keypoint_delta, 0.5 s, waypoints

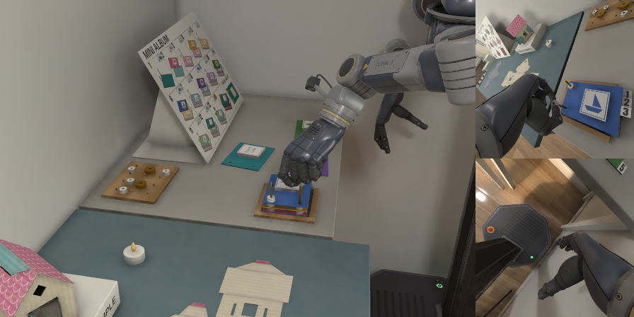R 463 640 1350, 62 76 -18, -76 64 9, 96, tips 15 -12 123, 21 106 124, 4 106 125, -13 107 122, -28 104 102. L 125 534 907, 0 100 0, 84 0 54, 4, tips 18 -34 106, 19 -59 108, 7 -45 63, -10 -43 56, -22 -42 51. Base. Camera 1401, 0 46 89, 100 0 0

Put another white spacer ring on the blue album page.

R501500500498502500498501501 L499509499497499498504499503t500495498i501506497m500500501r500499500l501501501 B499500500
